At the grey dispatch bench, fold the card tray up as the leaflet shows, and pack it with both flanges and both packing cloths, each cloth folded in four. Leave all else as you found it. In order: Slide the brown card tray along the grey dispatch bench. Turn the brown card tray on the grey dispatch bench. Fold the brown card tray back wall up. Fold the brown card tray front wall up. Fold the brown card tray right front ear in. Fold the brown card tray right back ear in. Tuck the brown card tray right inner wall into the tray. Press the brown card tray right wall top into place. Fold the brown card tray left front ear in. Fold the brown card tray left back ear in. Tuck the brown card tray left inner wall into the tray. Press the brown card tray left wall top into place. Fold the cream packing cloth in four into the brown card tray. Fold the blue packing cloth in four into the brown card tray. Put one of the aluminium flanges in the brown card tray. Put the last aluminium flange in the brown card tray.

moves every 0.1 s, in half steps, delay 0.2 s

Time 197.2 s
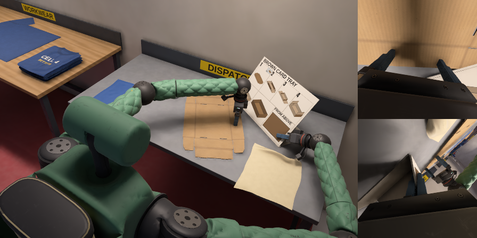C541 R627757515441544568421450464003e629727354 L582764556501600502523498597110e455707534

R496498498
R496498498 L496502501497496502500
hold
R497498499 L496504498497496502500
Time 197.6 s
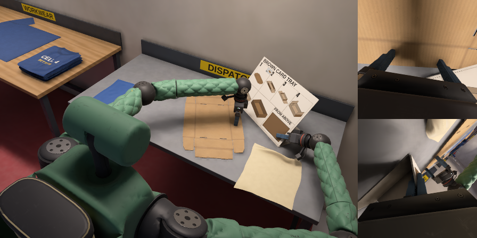C541 R627757515442544568421450464003e629727354 L582764556501600502521498598110e456707534

R496498501 L496504498
L496504498497496502500
hold
R494498499 L497504499
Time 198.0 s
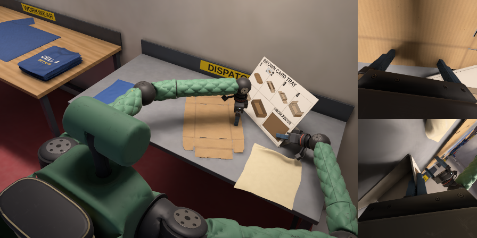C541 R627757515442544568421450465003e629727354 L582764556501600502519498598110e456707534

L497504499496496501500
hold
hold
R496498501 L496502501497498502500e521502488
